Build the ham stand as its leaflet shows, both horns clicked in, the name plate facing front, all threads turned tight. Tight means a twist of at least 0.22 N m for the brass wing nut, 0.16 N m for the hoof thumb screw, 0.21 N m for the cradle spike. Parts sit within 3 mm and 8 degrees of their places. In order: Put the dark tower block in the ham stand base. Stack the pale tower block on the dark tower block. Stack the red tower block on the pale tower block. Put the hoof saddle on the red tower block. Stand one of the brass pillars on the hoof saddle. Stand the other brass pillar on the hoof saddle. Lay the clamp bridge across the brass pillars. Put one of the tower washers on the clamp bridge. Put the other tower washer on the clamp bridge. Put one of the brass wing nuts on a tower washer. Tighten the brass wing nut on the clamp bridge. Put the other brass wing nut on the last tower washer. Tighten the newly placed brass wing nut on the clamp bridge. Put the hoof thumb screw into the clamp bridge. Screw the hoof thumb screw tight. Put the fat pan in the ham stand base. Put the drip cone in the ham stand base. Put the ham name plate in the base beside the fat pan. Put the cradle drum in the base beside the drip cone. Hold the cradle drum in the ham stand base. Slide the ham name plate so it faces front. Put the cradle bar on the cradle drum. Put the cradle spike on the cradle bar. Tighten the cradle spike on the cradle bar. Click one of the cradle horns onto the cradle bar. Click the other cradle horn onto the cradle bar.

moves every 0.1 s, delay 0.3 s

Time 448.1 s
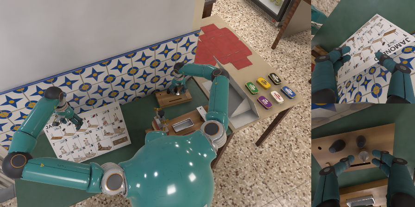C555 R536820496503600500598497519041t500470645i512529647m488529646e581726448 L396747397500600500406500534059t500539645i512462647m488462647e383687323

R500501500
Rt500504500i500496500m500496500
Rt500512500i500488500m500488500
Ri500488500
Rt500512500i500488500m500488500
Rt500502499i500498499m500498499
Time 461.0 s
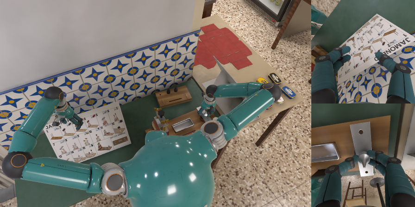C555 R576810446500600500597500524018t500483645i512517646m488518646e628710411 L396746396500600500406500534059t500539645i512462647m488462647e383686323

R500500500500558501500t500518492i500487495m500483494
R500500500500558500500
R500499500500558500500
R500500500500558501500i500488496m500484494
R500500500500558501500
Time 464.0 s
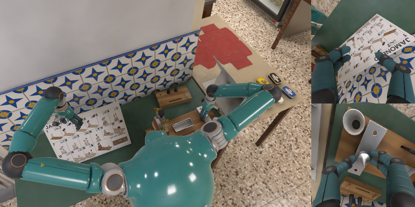C555 R576810446500600500448500415030t500476645i512523646m488523647e629711411 L396746396500600500406500534059t500539645i512462647m488462647e383686323

R499500500501442500500
R499499500500442500500
R499500499500442499500
R500500499500442499500
R500500499500442500500e498497501
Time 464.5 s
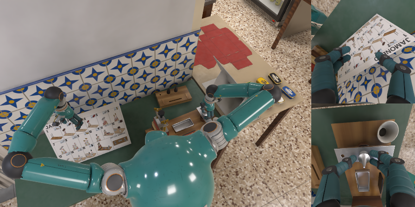C555 R576810446500600500551500414030t500476645i512523646m488523647e629711411 L396746396500600500406500534059t500539645i512462647m488462647e383686323

R500500499500441500500
R499499499501441500500
R501500498500442499500
R501500499500442500500
R500500500500442500500
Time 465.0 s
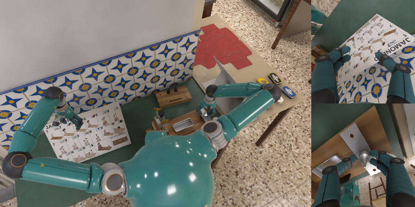C555 R575810446500600500600500505030t500476645i512523646m488523647e628711411 L396747396500600500406500534059t500539645i512462647m488462647e383686323

R501500500500442500500
R501500500500442499500
R501500500500442500500
R501500499500442500500
R501500500500441500500
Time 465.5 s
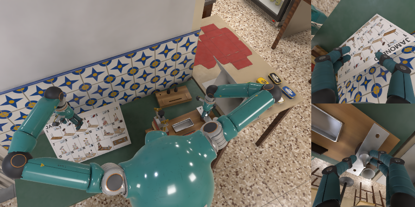C555 R576810445500600500543500590030t500476645i512523646m488523647e629711411 L396746396500600500406500534059t500539645i512462647m488462647e383686323

R501500501500444500500t500503500i500497500m500497500
R501500501500462500500t500505500i500496500m500495500
R500500500500484500500i500496500
Rt500505500i500496500m500495500
R499500500500499500500t500499500i500496500
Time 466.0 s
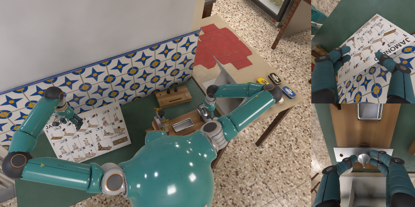C555 R576810445500600500445500583028t500477645i512522646m488522646e629711410 L396746396500600500406500534059t500539645i512462647m488462647e383686323

Rt500508497i500495498m500494498
R500500500t500517493i500489496m500488495
R500500499500503500500t500524489i500484494m500483493
R499500499500522500500t500523489i500485494m500483493
R499499500500544500500t500523489i500484494m500482493
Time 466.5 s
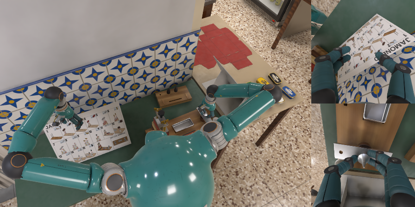C555 R576809446500600500438500579020t500480645i512518646m488518646e629711410 L396746396500600500406500534059t500539645i512462647m488462647e383686323

R499499500500555500500t500522490
R499500500500557500500
R499499500500557500500
R499499500500558500500e498497502
R499500501500558501500
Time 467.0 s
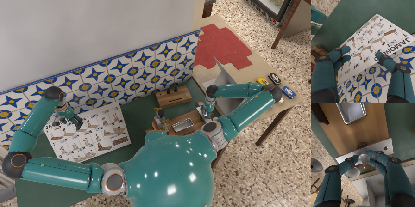C555 R576810445500600500498500600018t500482645i512517646m488517646e629711410 L396746396500600500406500534059t500539645i512462647m488462647e383686323

R499499501500558501500t500519492i500486495m500484494
R499499500500558500500t500521490i500485494m500483493
R499500501500559500500
R499500501500558501500t500521491
R500499501500558501500
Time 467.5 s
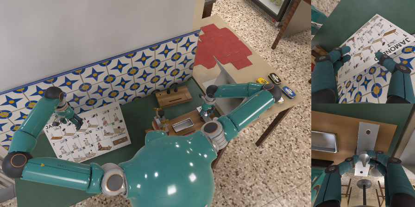C555 R576810446500600500587500550018t500482645i512517646m488517646e629711411 L396746396500600500406500534059t500539645i512462647m488462647e383686323

R500499501500558501500
R500500501500558500500
R500500500500559500500t500518492i500487495m500485494
R500499500500558501500t500520491i500486495m500484494
R500500500500558501500t500519491
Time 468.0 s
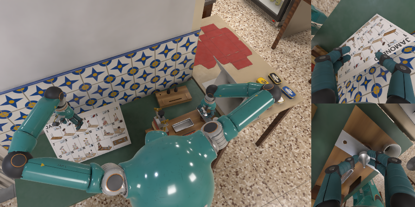C555 R576810446500600500585500448018t500482645i512517646m488517646e629711411 L396746396500600500406500534059t500539645i512462647m488462647e383686323

R500500500500559501500
R500499500500559501500t500519492
R500500500500558500500
R500500499500558500500
R500499499500558501500e498495500
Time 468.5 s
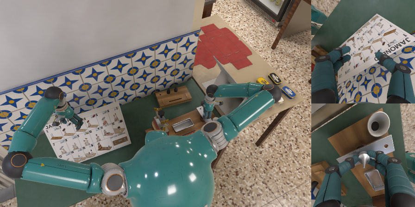C555 R576810446500600500484500401018t500482645i512517646m488517646e629711411 L396746396500600500406500534059t500539645i512462647m488462647e383686323

R500500499500557501500
R500499499500560501500t500517493i500489496m500486495
R500499499500559500500t500518492i500488496
R499500499500556500500t500515494i500490497m500488496
R499500500500538500500t500506498i500496499m500495499
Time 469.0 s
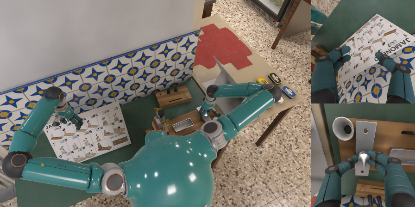C555 R577810446500600500410500457018t500482645i512517646m488517646e629710411 L396747396500600500406500534059t500539645i512462647m488462647e383686323

R499500500500516501500t500499500i500501500m500501500
R500500500500504500500t500498500i500502500m500502500
R500500500t500498500i500504500m500503500
Rt500497500i500504500m500504500
Ri500503500
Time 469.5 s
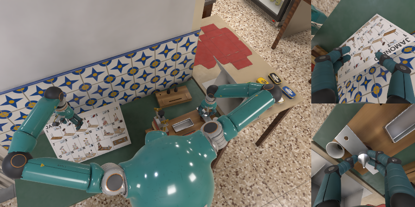C555 R576810446500600500403500522021t500480646i512518646m488518647e629710411 L396746396500600500406500534059t500539645i512462647m488462647e383686323

R500500500500499500500
R500500500500483500500t500499500i500501500
R500500501500460500500t500499500i500501500m500501500
R501500501500446500500
R500500501500443500500t500499500i500501500
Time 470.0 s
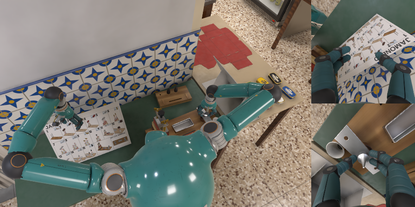C555 R576810446500600500402500519028t500477646i512522646m488522647e629710411 L396746396500600500406500534059t500539645i512462647m488462647e383686323

R500499501500442500500
R499500500500442499500
R499500500500443499500
R499500501500443500500
R499500501500443500500
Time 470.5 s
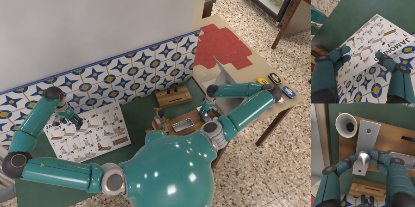C555 R576810446500600500430500429030t500476646i512523646m488523647e629711411 L396746396500600500406500534059t500539645i512462647m488462647e383686323

R499500500501443500500
R499500499501442500500
R499500499500442499500
R499500500500442499500
R499500500500443500500
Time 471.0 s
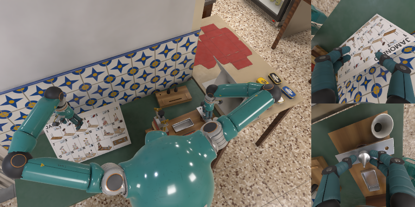C555 R576810446500600500528500404030t500476646i512523646m488523647e629711411 L396746396500600500406500534059t500539645i512462647m488462647e383686323

R500499499500442500500
R500499499500442500500
R500500499500442500500
R500500499500442500500e498496501
R500500499501442500500
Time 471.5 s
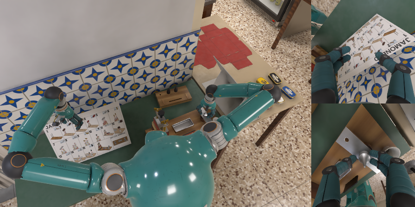C555 R575809446500600500598500478030t500476646i512523646m488523647e629711411 L396746396500600500406500534059t500539645i512462647m488462647e383686323

R500499500501443500500
R502501498500443499500
R501500499500442499500
R501500500500442499500
R501500500500442500500
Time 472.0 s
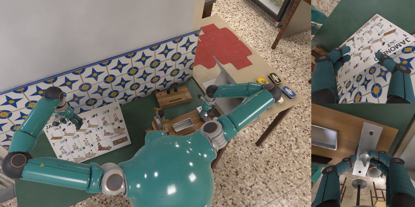C555 R575809445500600500566500575030t500476646i512523646m488523647e628710411 L396746396500600500406500534059t500539645i512462647m488462647e383686323

R501500500500442500500
R501500501500443500500t500502500i500499500m500498500
R501500500500459500500t500505500i500496500m500495500
R500500500500481500500t500505500m500495500
R500500500500494500500t500505500i500496500m500495500
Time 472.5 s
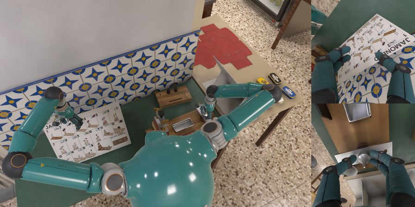C555 R576809445500600500466500594030t500476646i512523646m488523647e629710410 L396746396500600500406500534059t500539645i512462647m488462647e383686323

Rt500504500i500496500m500496500
Rt500502499i500499500m500498499
Rt500511496i500493498m500491497
R500500500500501500500t500520491i500487495m500485494
R499500500500517500500t500521491i500486495m500484494
R499500500500540500500i500486495m500484494
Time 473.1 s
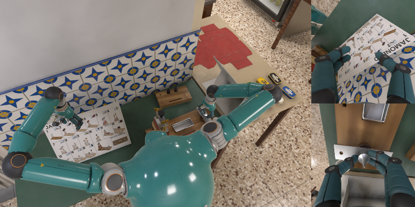C555 R576809445500600500441500581021t500480646i512519646m488519647e629710410 L396746396500600500406500534059t500539645i512462647m488462647e383686323

R499499500500554500500t500519492
R499499500500558500500t500514495i500491497m500488496
R499500500500558500500t500515493i500489496m500487495
R499500500500559501500t500517493i500488496m500485495
R499499500500558501500t500518492
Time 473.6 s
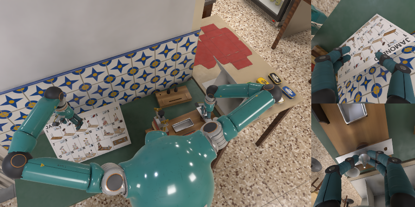C555 R576810445500600500507500600018t500482645i512517646m488518646e629711411 L396746396500600500406500534059t500539645i512462647m488462647e383686323

R499499501500557500500i500487495
R499500501500557500500
R500499501500558501500t500515494i500489496m500486495
R500499500500558501500t500517493i500488496m500485495e498498501
R500500500500559500500t500514495i500490497m500487496
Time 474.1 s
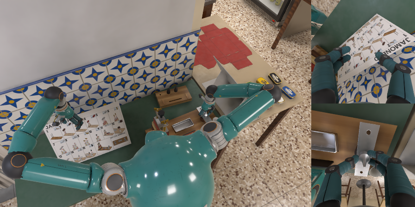C555 R575810446500600500586500551018t500482645i512518646m488518647e629711411 L396746397500600500406500534059t500539645i512462647m488462647e383686323

R500500500500558500500i500491497m500488496
R500500500500558501500t500515494i500489496m500487495
R500500500500558501500t500517493i500488496m500486495
R500500500500558501500t500516493
R500499500500558501500i500489496
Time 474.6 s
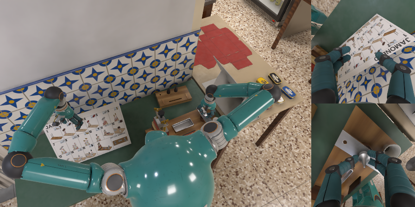C555 R576810446501600500586500448019t500482645i512518646m488518647e628711411 L396746396500600500406500534059t500539645i512462647m488462647e383686323

R500499500500558501500m500487495
R500500500500559501500
R500500500500558501500
R500499499500558500500
R500499499500558500500
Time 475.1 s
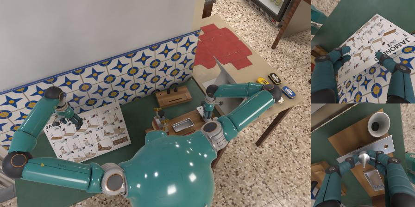C555 R576810446500600500496500400018t500482645i512517646m488517646e629711411 L396746397500600500406500534059t500539645i512462647m488462647e383686323

R499500499500558501500
R499499499500558501500
R499499499500558501500e498497501
R499500500500557500500t500515494i500490497m500488496
R499499500500542500500t500507498i500495499m500494499
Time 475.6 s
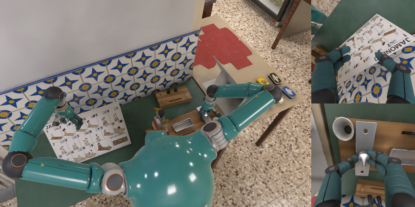C555 R577810446500600500410500456018t500482645i512517646m488517646e629711410 L396746396500600500406500534059t500539645i512462647m488462647e383686323

R499499500500521500500t500499500i500501500m500501500
Rt500498500i500502500m500502500
R500500500t500498500i500503500m500503500
Rt500497500i500504500m500504500
Ri500503500m500504500
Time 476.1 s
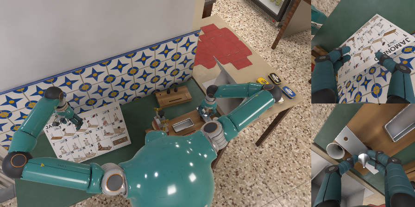C555 R576810446501600500403500526021t500480646i512518646m488518647e629711411 L396746396500600500406500534059t500539645i512462647m488462647e383686323

hold
Rt500499499i500501500
R500500500500486500500i500501500
R500500501500464500500t500499500
R500500501500449500500t500499500i500501500
R500500501500446500500
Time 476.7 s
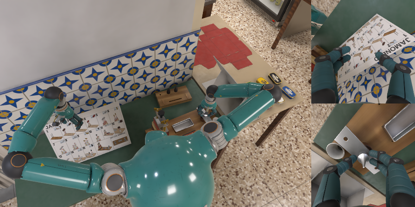C555 R576810446500600500403500525029t500476646i512522646m488523647e629711411 L396746396500600500406500534059t500539645i512462647m488462647e383686323

R500500501500445500500
R500500501500445499500i500501500
R499500501500444499500
R499500501500444500500
R499500500500444500500
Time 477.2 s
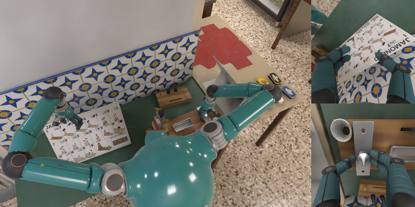C555 R576810446500600500417500444030t500475645i512523646m488523647e629711411 L396746396500600500406500534059t500539645i512462647m488462647e383686323

R499499500500444500500
R499499500500445500500
R499500500501444500500
R499500499501445500500
R499500499500445499500e498497502
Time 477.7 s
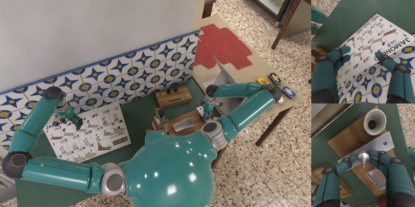C555 R576810446500600500505500400031t500475645i512524646m488523647e629711411 L396746396500600500406500534059t500539645i512462647m488462647e383686323

R499500499500445499500
R499499500500445500500
R501500499500444500500
R501500499500444500500
R500500499500445500500
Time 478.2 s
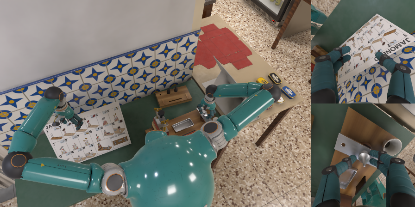C555 R575810446500600500588500453031t500475645i512524646m488523647e628711412 L396747396500600500406500534059t500539645i512462647m488462647e383686323

R500500499500444500500
R500500499500445500500
R501500499501445500500
R501500500501445500500
R501500500500444499500
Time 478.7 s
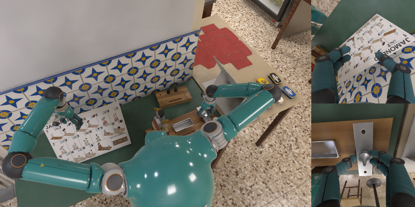C555 R575810446500600500586500551031t500475645i512524646m488523647e629711411 L396746396500600500406500534059t500539645i512462647m488462647e383686323

R501500500500444499500
R501500500500445500500t500501500m500499500
R501500500500459500500t500509500i500491500m500490500
R500500500500479500500t500511500i500489500m500489500
Rt500501500i500499500m500499500
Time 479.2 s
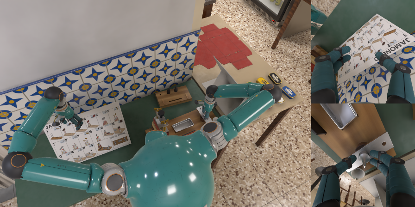C555 R576810445500600500500500600031t500475645i512524646m488523647e629711411 L396746396500600500406500534059t500539645i512462647m488462647e383686323

R500500500500499500500t500505497i500498498m500495497
Rt500514493i500493496m500489494
Rt500521490i500485494m500483493
Rm500483493
R499499500500514500500t500521490i500485494m500481492
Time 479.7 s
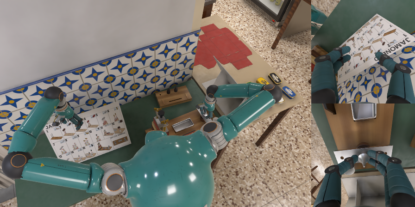C555 R576809445500600500462500593022t500480645i512519646m488519647e629711410 L396746396500600500406500534059t500539645i512462647m488462647e383686323

R499499500500536500500m500481493
R499499500500551500500
R499499500500555500500i500486495
R499499500500556500500
R499499500500555501500e498496501
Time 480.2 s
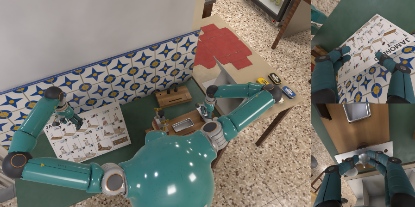C555 R576810445500600500486500599017t500483644i512516645m488518646e629711410 L396746396500600500406500534059t500539645i512462647m488462647e383686323

R499499500500555501500
R499499500500556501500t500521490i500485494m500480492
R499499500499556500500
R499499500499556500500
R499499500500555501500
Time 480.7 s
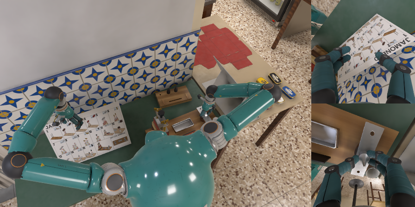C555 R576810446500600500577500564017t500483644i512516645m488518646e628710411 L396746397500600500406500534059t500539645i512462647m488462647e383686323

R499499500500555501500
R500499500500555501500
R500499500500556500500
R500499500500555500500
R500499500500556501500
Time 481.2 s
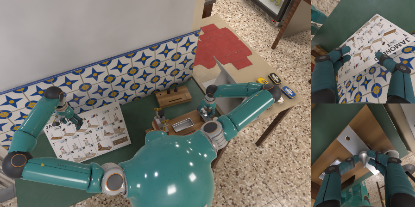C555 R576810446500600500595500468017t500483644i512516645m488518646e628711411 L396746397500600500406500534059t500539645i512462647m488462647e383686323

R500499500500556501500
R500499500500555501500
R500499500500556500500
R500499499500556500500
R500499499500556500500
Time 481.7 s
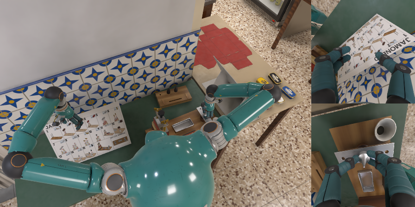C555 R576810446500600500511500401017t500483644i512516645m488518646e629711411 L396746396500600500406500534059t500539645i512462647m488462647e383686323

R500499499500555501500
R500499499500547501500
R499499500500534500500
R499499501500520500500
hold
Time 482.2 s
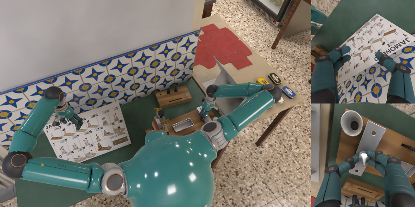C555 R577810446500600500428500431016t500483644i512515645m488517646e629711411 L396746397500600500406500534059t500539645i512462647m488462647e383686323

hold
R498499501501501500500t500520491i500489496m500481493
R499498501t500510496i500494498m500491497
R499498500t500499500i500501500m500500501
R499497500t500498500i500502500m500501500
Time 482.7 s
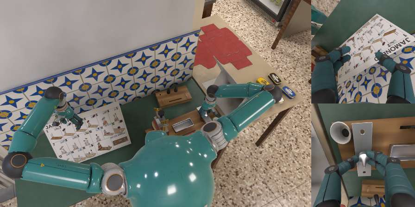C555 R577810446500600499409500458016t500483644i512514645m488517646e629711410 L396746396500600500406500534059t500539645i512462647m488462647e383686323

Rt500498500i500503500m500503500
R500498500t500498499i500503499m500504499
Rt500495500i500507500m500506499
Rt500493501i500509501m500505500
Rt500495501m500504500
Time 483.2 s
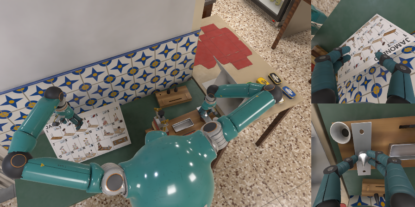C555 R576809446500600500409500459021t500479645i512516645m488519647e629711410 L396746396500600500406500534059t500539645i512462647m488462647e383686323

R500498500
R500488500
R499478502
R493472510500498500500
R484473521499495500500
